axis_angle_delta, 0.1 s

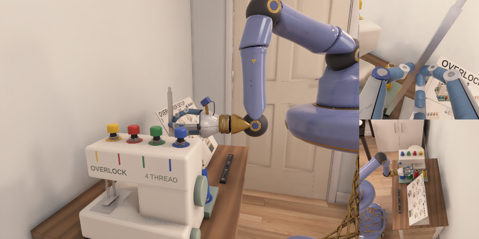R 585 248 238, 100 6 -2, 6 -100 -2, 6, tips 0 -17 147, 7 6 143, -5 6 145. Base. Camera 326 901 414, 33 -91 -23, -94 -33 -4

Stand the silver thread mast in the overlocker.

position: -0.1 -0.1 -0.4; gripper: 0.0; thumb: 0.0 1.6 -0.8; index: -1.1 -0.8 -0.8; middle: 1.2 -1.3 -1.0
base: 0.0 0.0 0.0
